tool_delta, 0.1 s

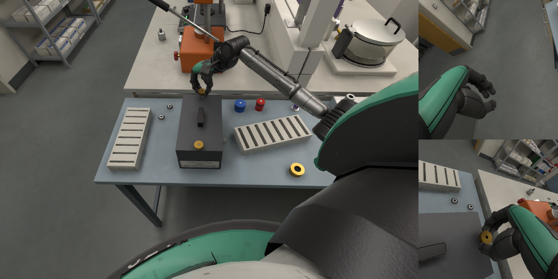R -25 481 559, -3 100 -1, -76 -2 65, 21, tips 15 29 124, 24 64 125, 6 64 126, -11 43 56, -22 41 51. L -550 352 39, -2 100 0, 48 1 -88, 9, tips 14 -35 124, 23 -59 126, 6 -59 125, -10 -41 66, -21 -40 59. Base. Head -29 54. Camera 630, 0 81 58, 100 0 0

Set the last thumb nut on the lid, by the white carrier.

R501498501500500500485t501514496i499494498m500492497r500500500l501499500 L500500500500500500499m501500500r500500500l500500500 B500500500
